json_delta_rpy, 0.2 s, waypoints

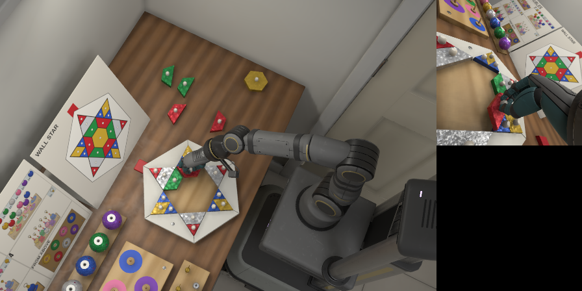R 462 107 50, 5 1 -100, 83 56 4, 4, tips 13 30 105, 21 46 106, 5 46 105. Base. Camera 324 559 1461, 7 -37 -93, -90 -43 11

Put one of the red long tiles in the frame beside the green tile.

{"arm": {"position": {"x": 0.2, "y": -0.4, "z": -8.2}, "grip": 0.00, "thumb": {"thumb_x": 0.3, "thumb_y": 10.1, "thumb_z": -3.0}, "index": {"index_x": -2.2, "index_y": -6.7, "index_z": -2.8}, "middle": {"middle_x": -0.2, "middle_y": -5.3, "middle_z": -2.7}}, "base": {"forward": -0.1, "left": 0.0, "turn_left": 0.0}}
